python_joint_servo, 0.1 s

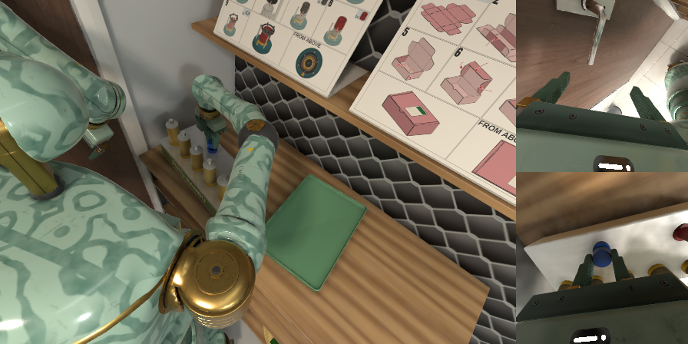R joints 100 -3 -102 52 128 -98 115, 577 15 117, -1 0 -100, -52 -86 0, 32. L joints 159 20 -131 138 156 -108 103, 310 251 283, 2 67 -74, -25 -72 -65, 110. Torso joints 290. Base. Camera -32 -308 772, 63 15 -76, 32 -94 8
right.servo_j([1.745, -0.045, -1.776, 0.915, 2.229, -1.704, 2.011])
right.gripper.move(0.032)
left.servo_j([2.777, 0.357, -2.293, 2.410, 2.720, -1.890, 1.802])
left.gripper.move(0.110)
torso.move(0.290)
base.move(0.000, 0.000, 0.000)

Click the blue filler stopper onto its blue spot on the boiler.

right.servo_j([1.730, -0.048, -1.780, 0.909, 2.214, -1.690, 2.004])
right.gripper.move(0.000)
